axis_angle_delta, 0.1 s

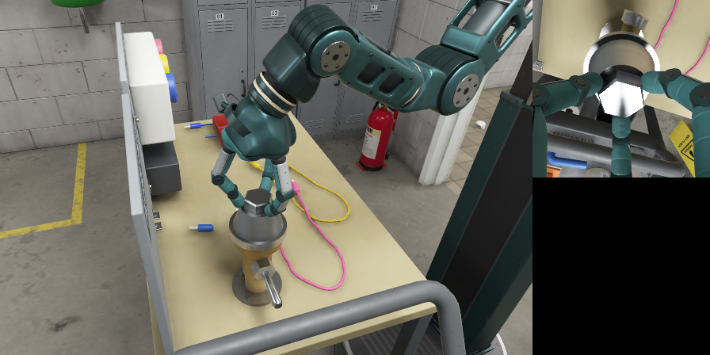R 610 37 209, 0 -1 -100, -97 23 0, 40, tips 0 -28 152, 25 14 152, -24 14 152. Camera 781 454 583, -32 -73 -60, -92 39 3

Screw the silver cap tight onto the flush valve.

position: 0.0 0.0 0.0; rotation: 0.21 0.01 -0.98 0.8; gripper: 3.8; thumb: 0.0 0.2 0.0; index: -0.2 -0.1 0.0; middle: 0.1 -0.1 0.0
